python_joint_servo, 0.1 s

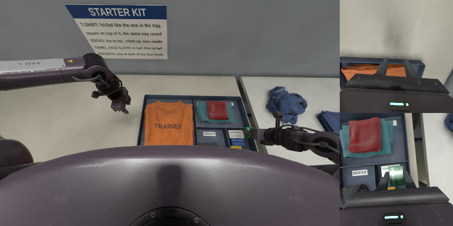R joints 89 123 -121 132 -39 -21 -93, 295 -426 121, 41 -2 -91, -4 -100 0, 39. L joints 103 54 -120 116 -67 -6 58, 425 235 150, 8 1 -100, 100 -3 8, 44. Torso joints 823. Base. Head 0 63. Camera 117 -1 694, 45 0 -89, 0 -100 0
right.servo_j([1.554, 2.150, -2.107, 2.297, -0.684, -0.361, -1.628])
right.gripper.move(0.039)
left.servo_j([1.790, 0.949, -2.089, 2.025, -1.176, -0.104, 1.008])
left.gripper.move(0.044)
torso.move(0.823)
base.move(0.000, 0.000, 0.000)
head.move(-0.001, 1.100)

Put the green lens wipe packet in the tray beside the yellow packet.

right.servo_j([1.491, 2.295, -2.154, 2.340, -0.594, -0.336, -1.783])
right.gripper.move(0.037)
left.servo_j([1.787, 0.947, -2.090, 2.022, -1.173, -0.105, 1.007])
torso.move(0.824)
head.move(0.001, 1.099)
